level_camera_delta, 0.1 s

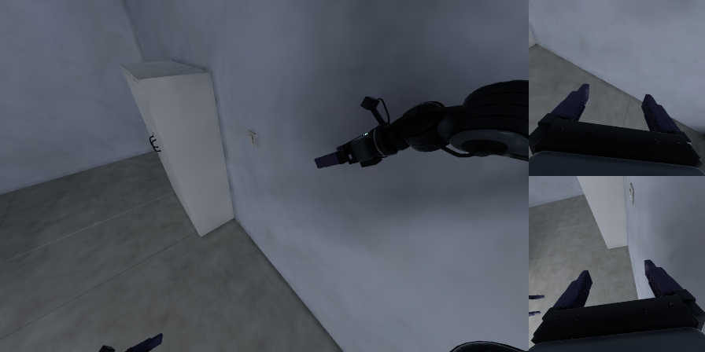R 190 264 424, -48 65 59, 78 1 63, 94. L -275 689 75, 63 55 55, 75 -26 -60, 94. Base. Camera 1679, 0 62 79, 100 0 0

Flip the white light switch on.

R500500500 L499500500 B549515507
